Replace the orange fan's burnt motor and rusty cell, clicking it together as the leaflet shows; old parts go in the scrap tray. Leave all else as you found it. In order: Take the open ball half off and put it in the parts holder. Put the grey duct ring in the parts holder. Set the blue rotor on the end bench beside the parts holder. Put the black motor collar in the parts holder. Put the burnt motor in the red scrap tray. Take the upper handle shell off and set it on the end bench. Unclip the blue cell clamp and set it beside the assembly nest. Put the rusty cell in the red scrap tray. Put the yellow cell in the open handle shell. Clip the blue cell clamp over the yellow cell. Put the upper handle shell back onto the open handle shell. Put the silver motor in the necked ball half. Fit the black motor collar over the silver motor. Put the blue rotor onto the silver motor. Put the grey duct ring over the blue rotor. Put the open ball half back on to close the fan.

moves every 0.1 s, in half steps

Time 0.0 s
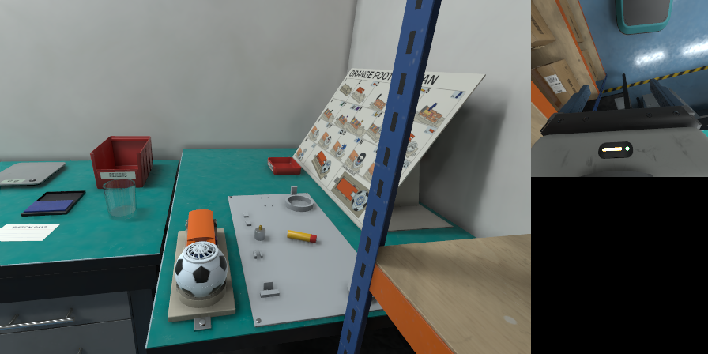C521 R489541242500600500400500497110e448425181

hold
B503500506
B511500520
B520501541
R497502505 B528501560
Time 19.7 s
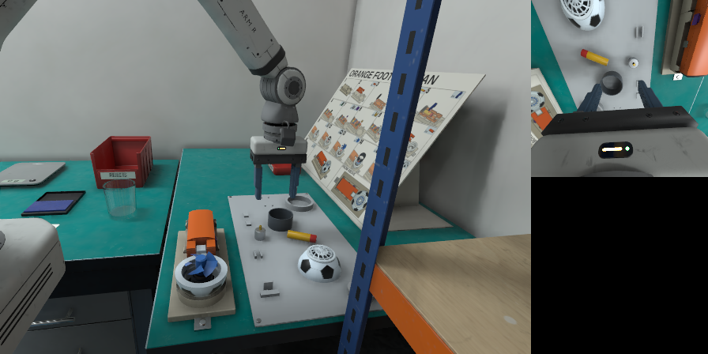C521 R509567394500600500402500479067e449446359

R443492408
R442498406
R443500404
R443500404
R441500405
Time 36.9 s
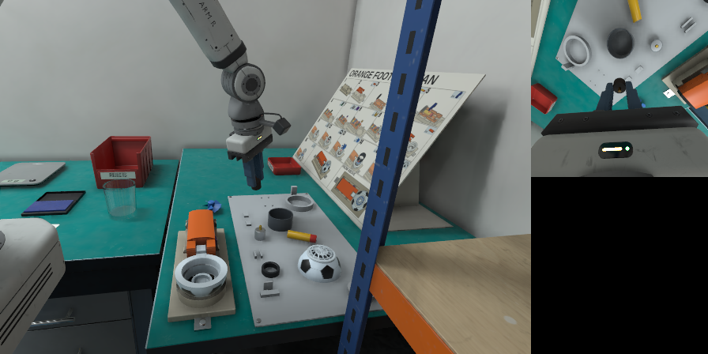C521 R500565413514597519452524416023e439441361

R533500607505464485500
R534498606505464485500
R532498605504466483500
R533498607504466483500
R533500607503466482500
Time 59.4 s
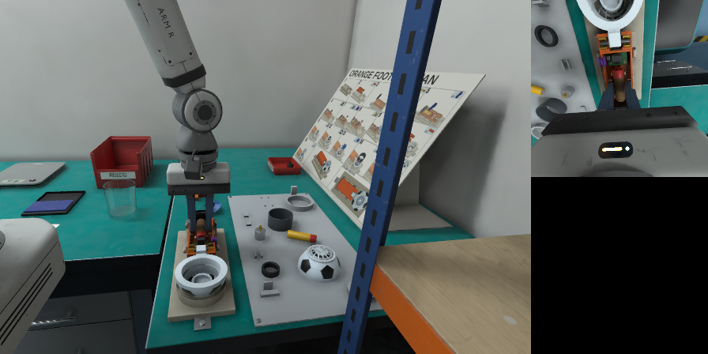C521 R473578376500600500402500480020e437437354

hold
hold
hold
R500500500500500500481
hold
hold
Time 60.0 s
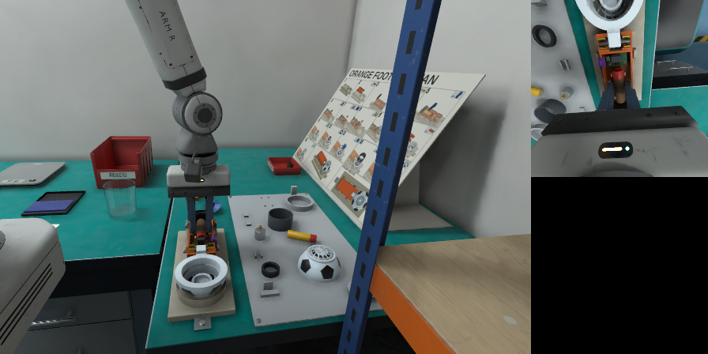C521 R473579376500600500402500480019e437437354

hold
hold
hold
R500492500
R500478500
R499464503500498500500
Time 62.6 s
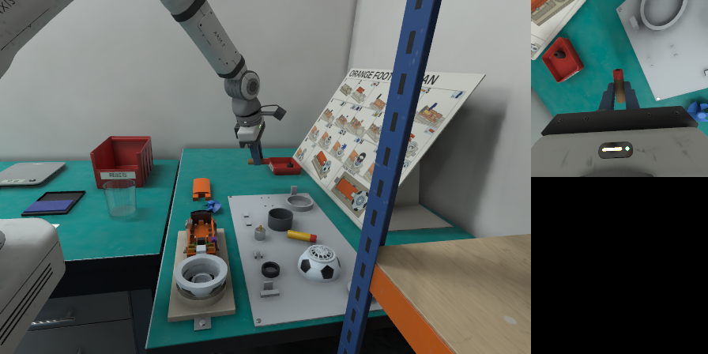C521 R501567457521593529485533407017e441454383

R528498588503466482500
R530498587503466482500
R530498587502468480500
R530496587501468478500
R530496587501468478500
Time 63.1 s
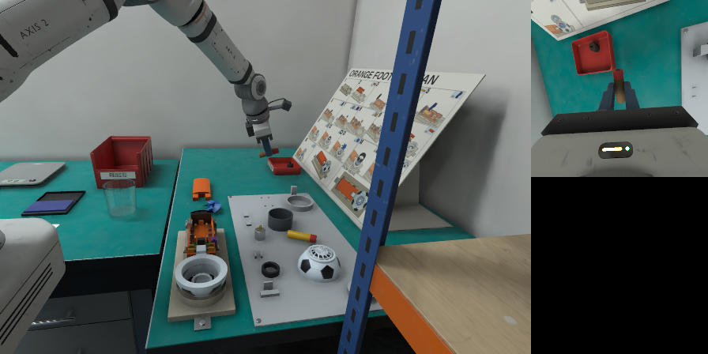C521 R508567478526589536515533407017e444466393

R530498587501468478500
R532498586501468478500
R532498586500468477500
R530500587500470477500
R529510585500472477500
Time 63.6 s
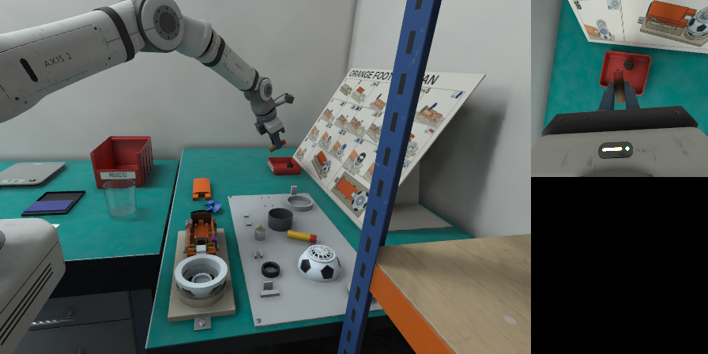C521 R516567503532583545550525417017e447484404

R528522579498472478500
R522532559499476479500
R513534532501486486500
R505524511501494494500
R501510502
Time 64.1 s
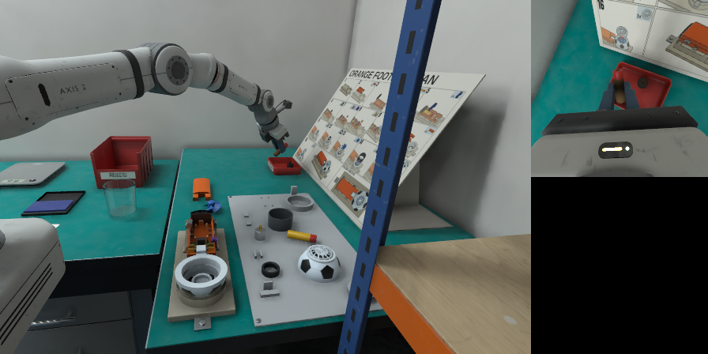C521 R520574514535580549564518425017e449504410

hold
hold
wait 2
R500522500500500500508
R498544501
R498552501
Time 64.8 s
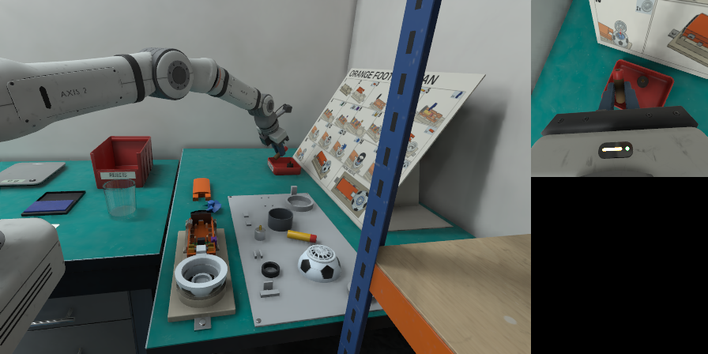C521 R520578514535580549564518425018e449508410

R500540500
R501524502
R502516503
R503510505
R502514503
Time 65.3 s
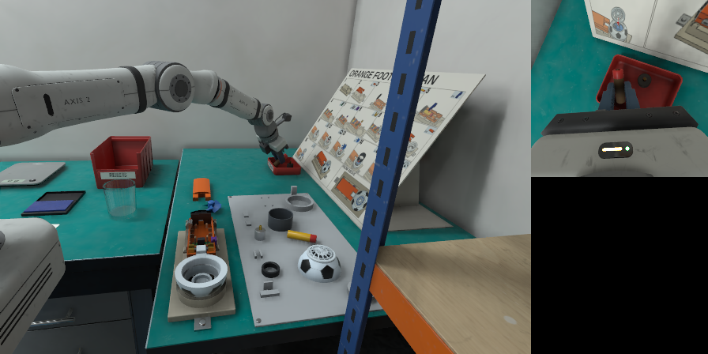C521 R520584514535580549564518425018e450514411

R502518503
R501518502500500500508
hold
hold
hold
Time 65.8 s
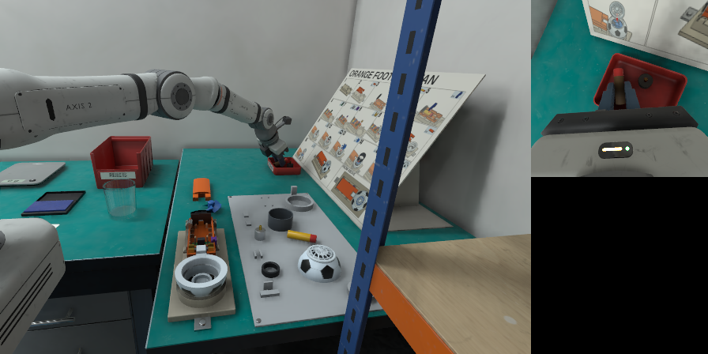C521 R521587515535580549564518425018e450517411

hold
hold
hold
R500502500500500500510
R500502500500500500506
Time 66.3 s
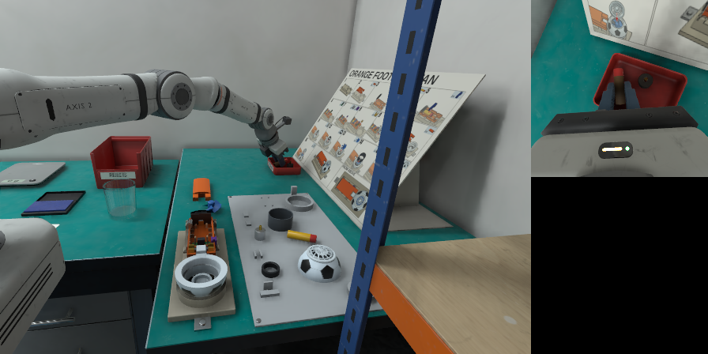C521 R521587515535580549564518425019e450517411

R500500500
hold
R502480499
R500448500
R501426490499502503500
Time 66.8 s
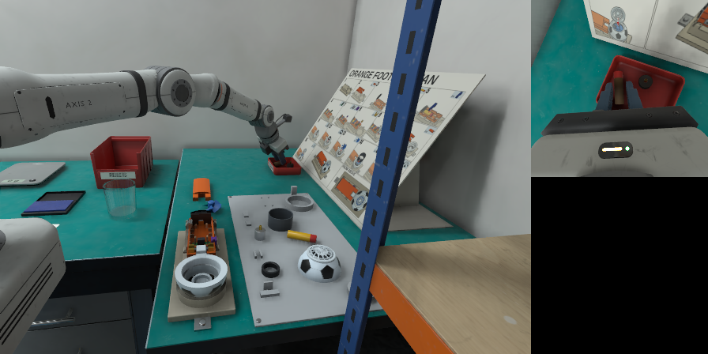C521 R521583515535580549564518425024e450514411

R499428472498506508500
R503446444497512514500
R504466415494518518500
R507484393493520519500
R505498386493520519500
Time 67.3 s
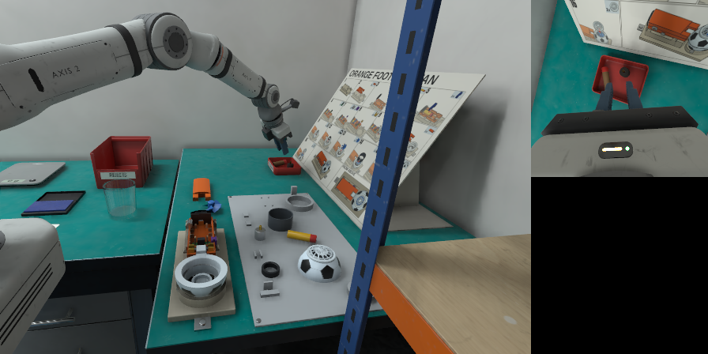C521 R521571499531585543552522418024e451489403

R505502386493520519500
R505504386491520520500
R505502386491520520500
R506504384491522520500
R504502385492522517500
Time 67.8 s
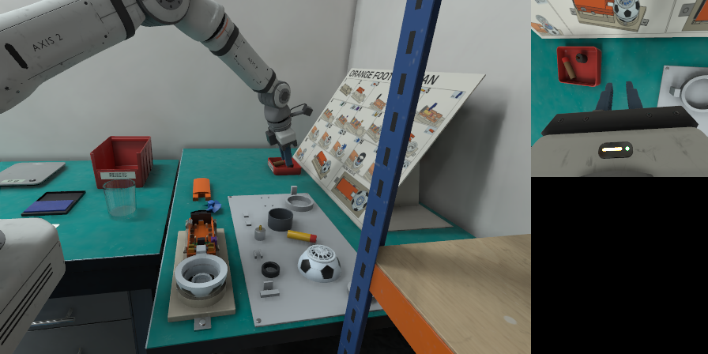C521 R523571469523592532532524408024e453472391

R505502386492522517500
R505502386490522518500
R507502385489522516500
R507502385488522515500
R507502385490522513500
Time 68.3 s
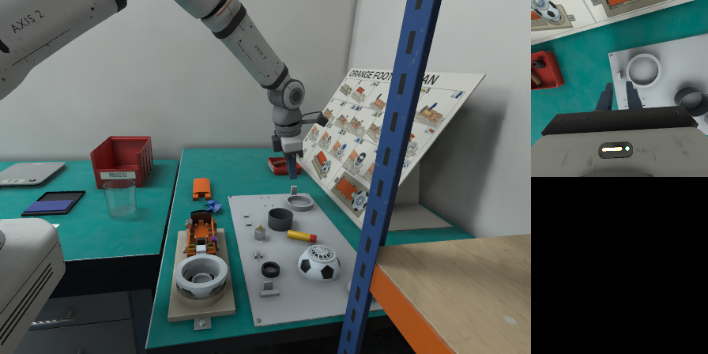C521 R524572442516596522513520403024e456462378

R505502386490522513500
R505500386490524513500
R505500386488524515500
R505502386487522513500
R505504386486522511500
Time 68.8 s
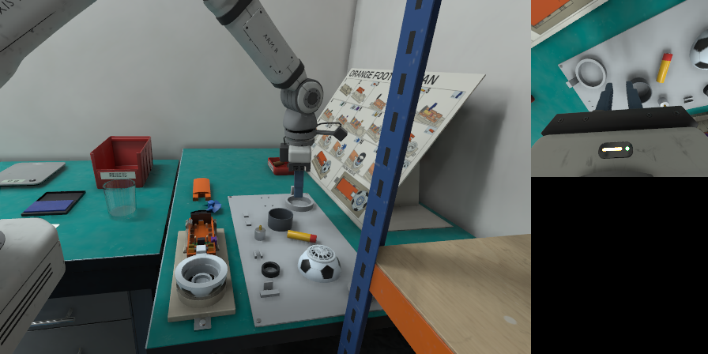C521 R525572410506599509488510401024e458457366

R505506389487522510500
R504514408489520509500
R502524435491514508500
R501526464493508504500
R502520485
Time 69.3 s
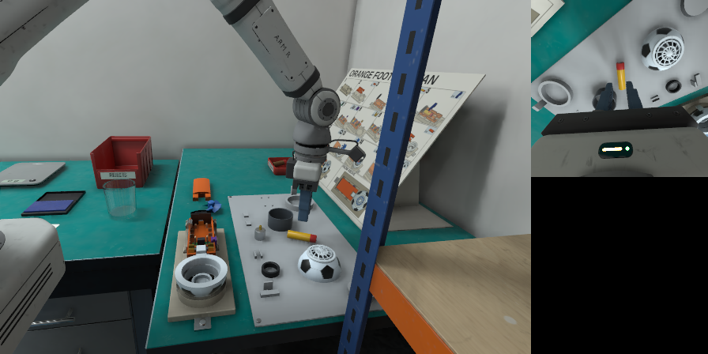C521 R526576389500600500473500404024e462457359

R502512496
R500504500
hold
hold
hold
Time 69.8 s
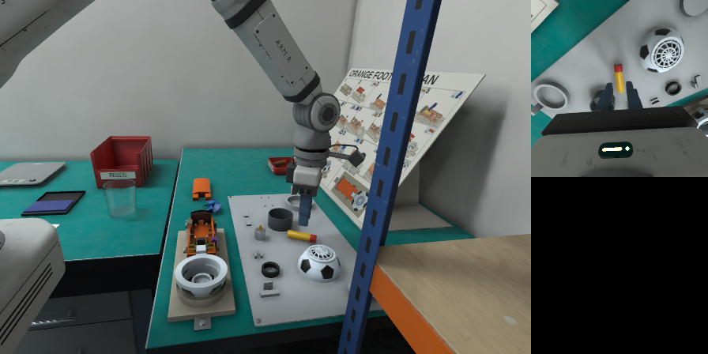C521 R526578389500600500473500404024e463458359

R498516501500500500506
R497530502
R497540502
R498536501
R499530498
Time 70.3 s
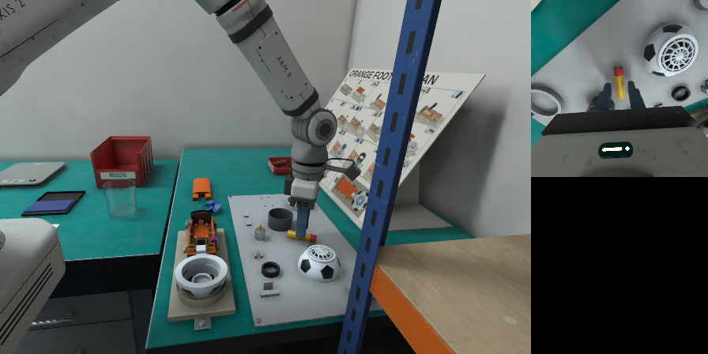C521 R526585389500600500473500404030e465461361

R500522500
R500512500
hold
hold
R500498500500502500470
hold
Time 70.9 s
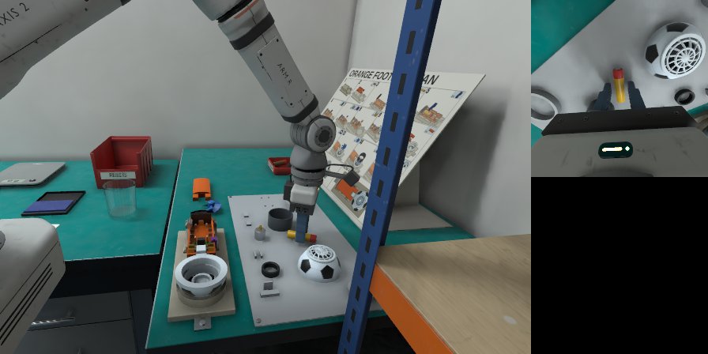C521 R526588389500600500472500404030e466463361

R500500500
hold
hold
hold
R500496500
R500474500
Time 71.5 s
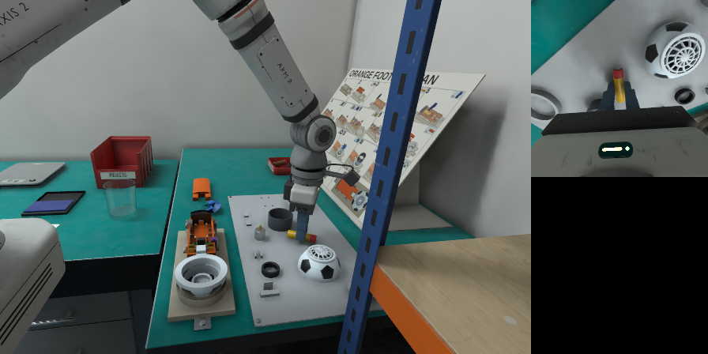C521 R526587389500600500472500404017e466463361

R499448498500504500500
R492430498500516500500
R483430496500530500500
R465438493500536500500
R449450489500538500500
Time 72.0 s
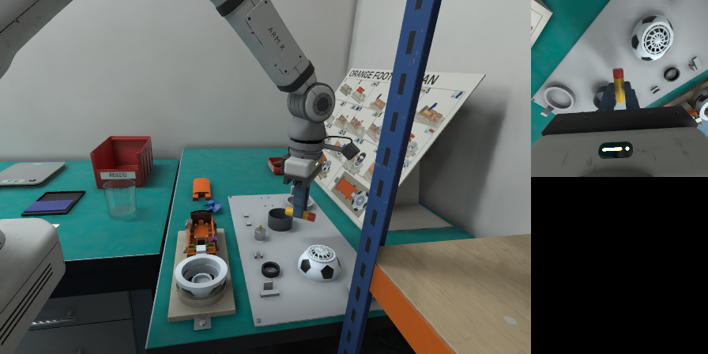C521 R522572388500600500455500411017e458452358

R437468485500538500500
R430484485501538502500
R427494484501538502500
R426498482500538500500
R426500482500538500500
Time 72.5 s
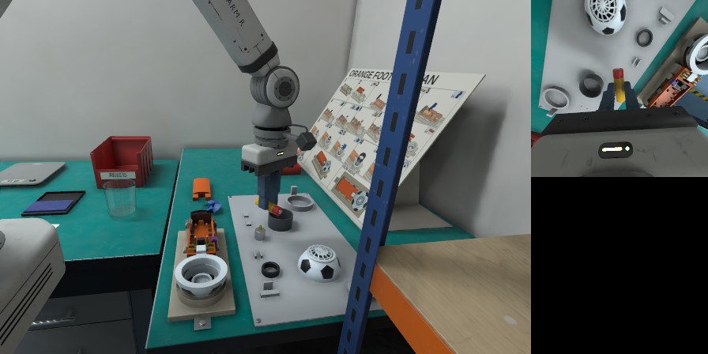C521 R504568384501600500427501431017e446442354

R426500482498538501500
R427500484499538503500
R425500485501536502500
R426502482500536500500
R426506482500538500500
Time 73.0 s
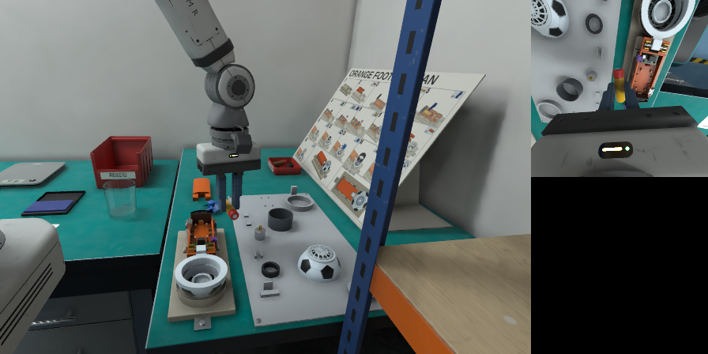C521 R485568379500600500409500459017e435435351

R432516485500536500500
R445524487501530502500
R467530492501518502500
R486530497
R498520501
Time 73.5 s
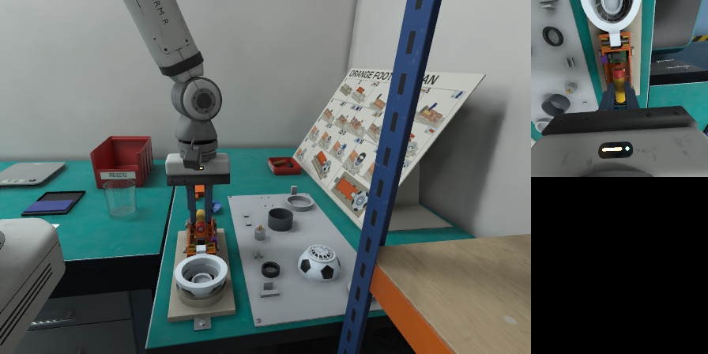C521 R473574376500600500402500480017e433435352

hold
hold
hold
R500502500
R498504501
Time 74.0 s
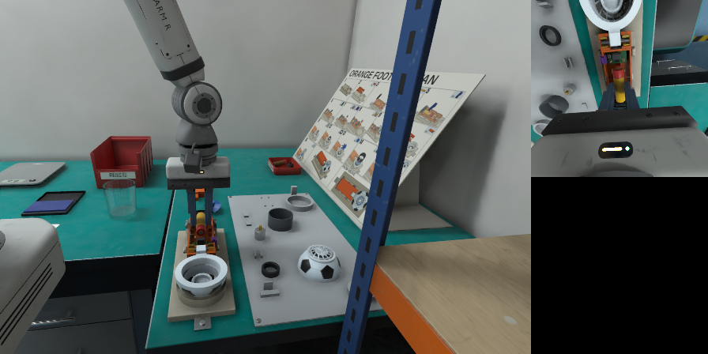C521 R473575377500600500402500480017e434435353

R498508501
R500510500
R500510500
R501508502
R501508502
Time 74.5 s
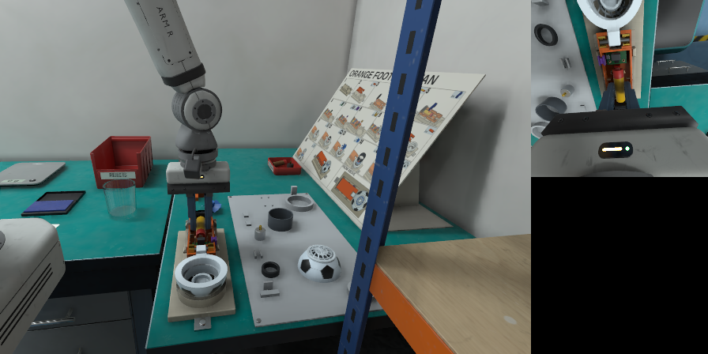C521 R473578377500600500402500480017e436436354

R500510500
R500508500
hold
R500500500
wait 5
R500500500500500500510
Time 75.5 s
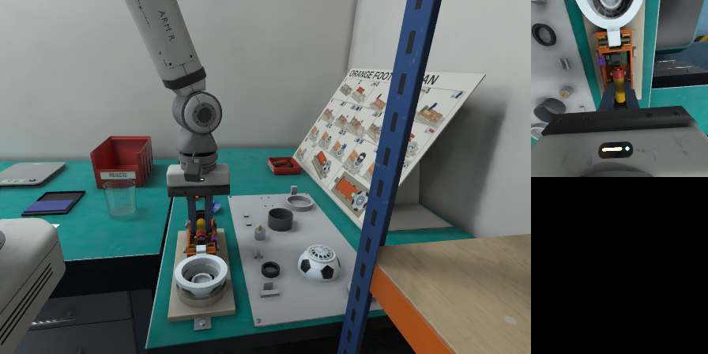C521 R473579377500600500402500480017e437437354

R500500500500500500503
R500494500
R498476501
R498458508
R494456529
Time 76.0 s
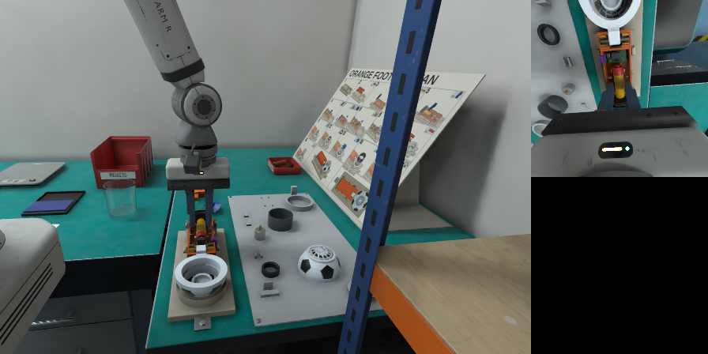C521 R473574377500600500402500480020e434435353

R490466553
R486482577
R482496589
R482510589
R486520577
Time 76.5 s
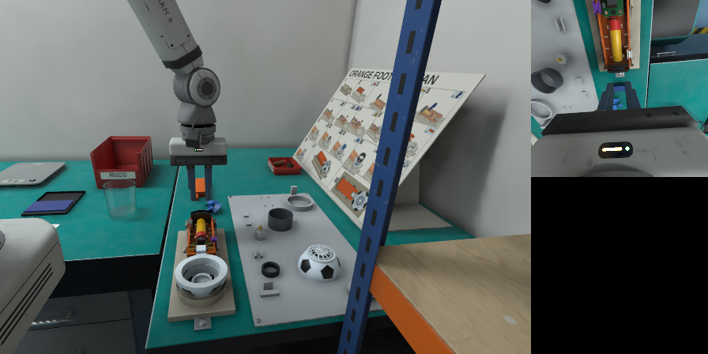C521 R469570396500600500402500480020e430435360

R491532550
R495536526
R498528508
R501516502
hold
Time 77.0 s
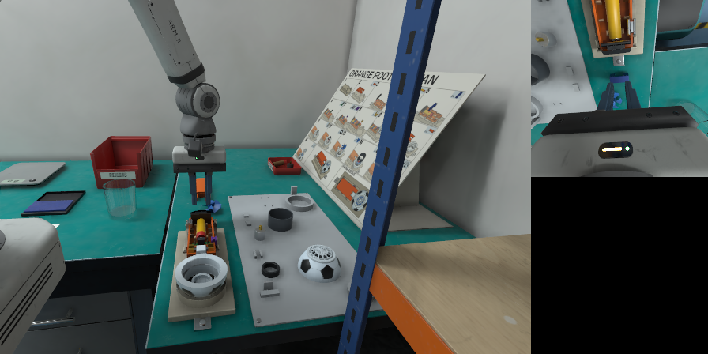C521 R468577403500600500402500480020e433440368

R500502500
hold
hold
R500506500500500500532
R500512500
R500516500500498500500
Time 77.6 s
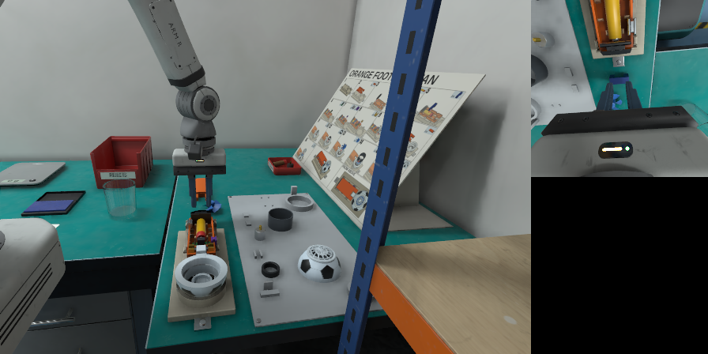C521 R468579403500600500402500480027e434441368

R500516500
R500516500500498500500
R500516500
R500516500500498500500
R500516500
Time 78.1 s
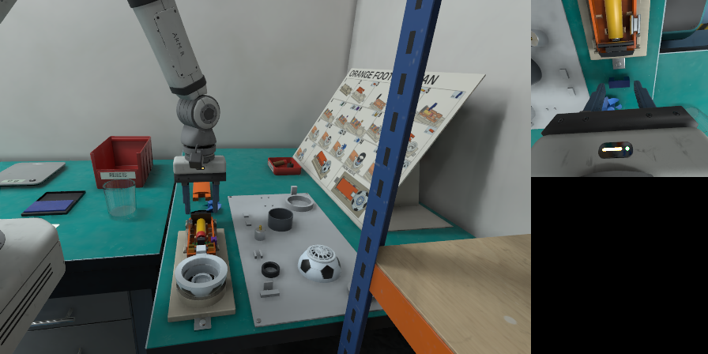C521 R468583403500600500402500478052e436443371

R500518500
R500516500
R500510500
hold
hold
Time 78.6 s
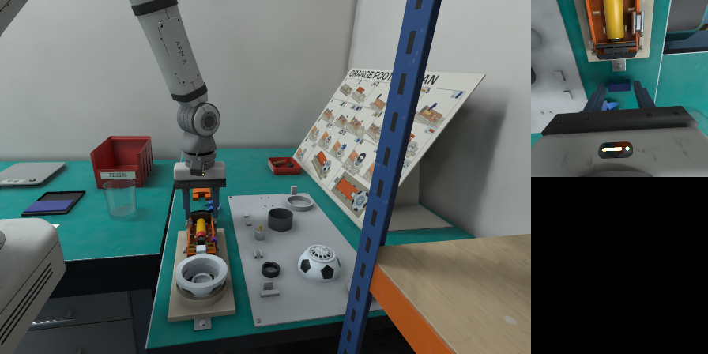C521 R468586403500600500402500478052e438445373

hold
R500500500500500500460
R500500500500500500460
R500500500500500500460
R500500500500500500460
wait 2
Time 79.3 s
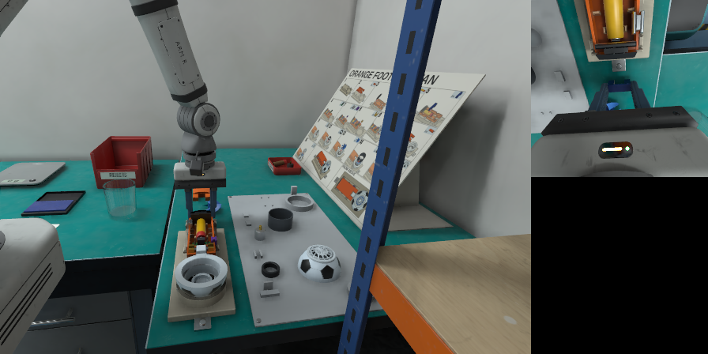C521 R468587403500600500402500478041e438445373

R499486498
R501462497
R502436492
R504418483
R507420465
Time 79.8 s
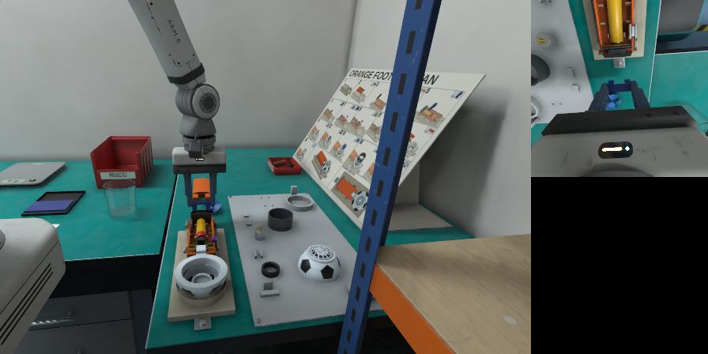C521 R468577402500600500403500478041e432438365

R509436443498502501500
R514460423
R517484410500502500500
R517506412500502500500
R514520428
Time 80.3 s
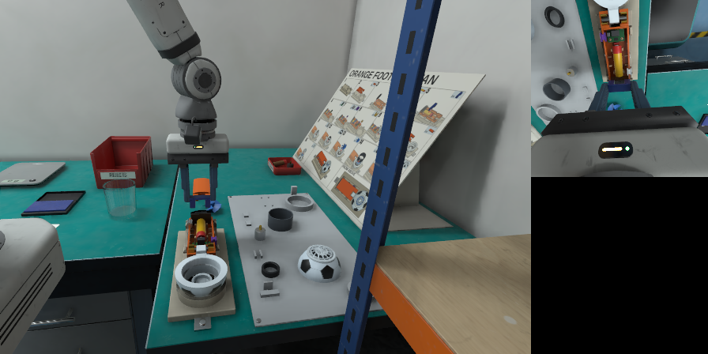C521 R472566385500600501402500479041e427432351

R511528453497502499500
R505530478
R501522494
R498510501
hold
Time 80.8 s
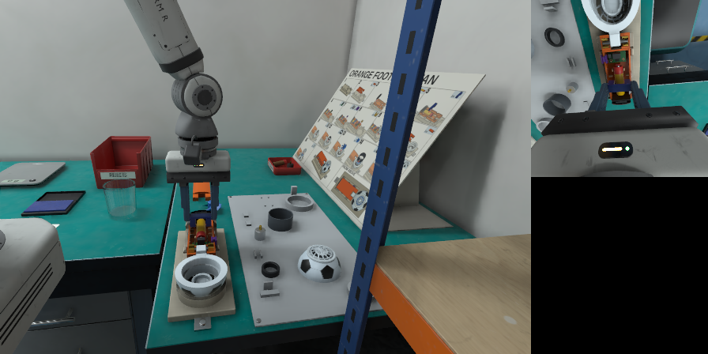C521 R473572376500600500402500480041e432434351

R500500500
hold
R500502500
R500506500
R500510500
R502510499
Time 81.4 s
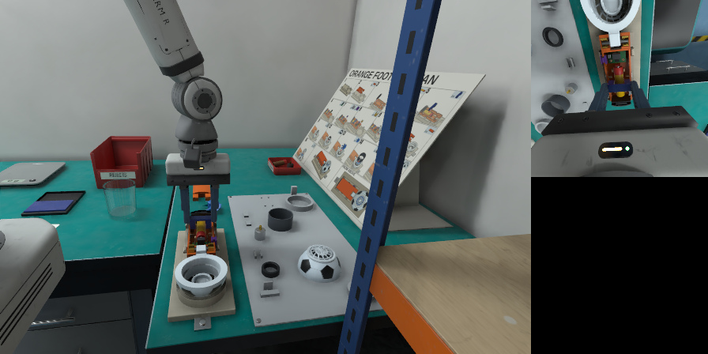C521 R473573376500600500402500480041e433434352

R499510498
R500510500
R500510500
R500510500
R500508500
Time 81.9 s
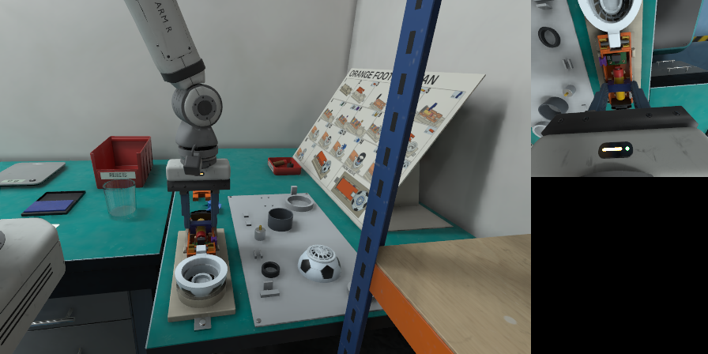C521 R473576376500600500402500480041e435435353

hold
hold
hold
R500504500
R500510500
R500512500
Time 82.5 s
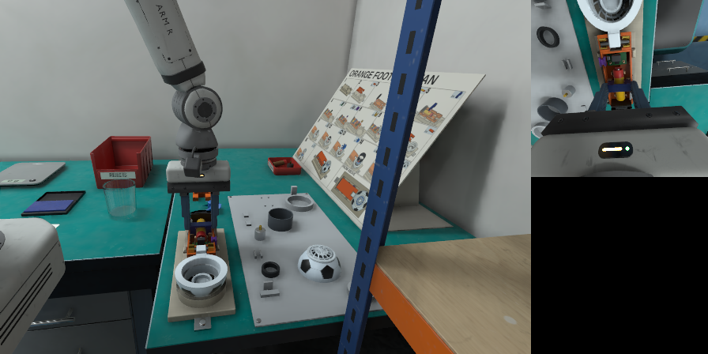C521 R473577376500600500402500480041e436436353

R500514500
hold
hold
R499508498
R499504498
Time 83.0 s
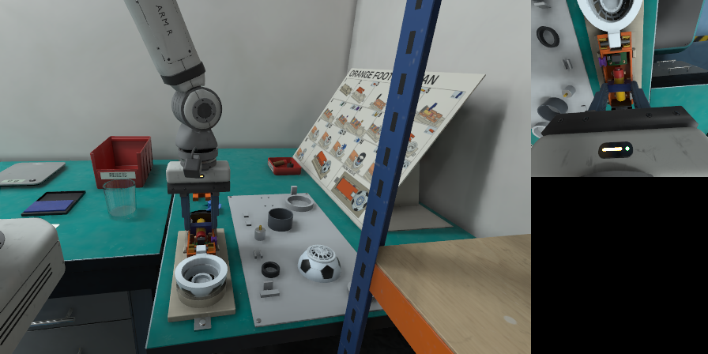C521 R473577376500600500402500480041e436436353

R499502498
hold
hold
R499500498
R499496498
hold
hold
R500500500500500500500
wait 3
R500500500500500500512
hold
